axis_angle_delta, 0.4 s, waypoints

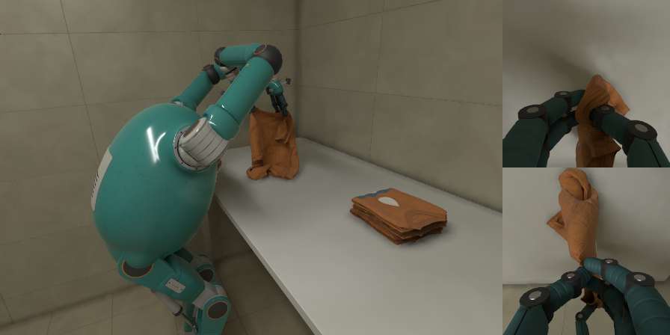R 393 151 297, 45 -3 -89, 1 100 -3, 0, tips 0 -3 146, 12 6 147, -12 5 147. L 551 168 261, 31 -5 -95, -1 -100 5, 0, tips 0 6 146, 12 -6 147, -12 -5 147. Base. Camera -102 -993 490, 36 87 -34, 91 -40 -5

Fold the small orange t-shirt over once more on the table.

right position: 0.1 -2.2 4.0; rotation: -0.31 0.95 -0.08 1.9; thumb: 0.0 2.6 -1.7; index: 0.0 -2.1 -1.1; middle: 0.0 -2.0 -1.1
left position: -0.3 -3.1 5.0; rotation: 0.05 -1.00 -0.05 0.5; thumb: 0.0 -2.8 -1.7; index: 0.0 2.2 -1.1; middle: 0.0 2.1 -1.1
base: 0.0 0.0 0.0
